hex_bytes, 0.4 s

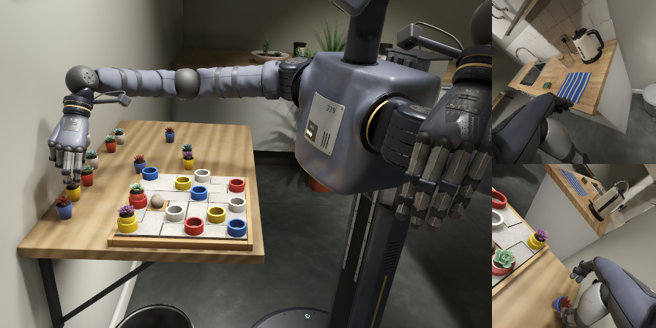R -375 430 797, -14 99 0, 14 2 -99, 54, tips 15 13 124, 24 81 125, 6 81 125, -10 41 66, -21 39 59. L 232 219 403, 0 100 0, 63 0 78, 96, tips 15 12 123, 21 -106 124, 4 -106 125, -13 -107 122, -28 -104 102. Camera 1410, 3 43 90, 100 -6 0

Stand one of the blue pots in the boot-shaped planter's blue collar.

6A2820A1F7F479B7A3701800800800800800800800800800800800800800800800800800800800800800000800800800800800800800800800800800800800800800
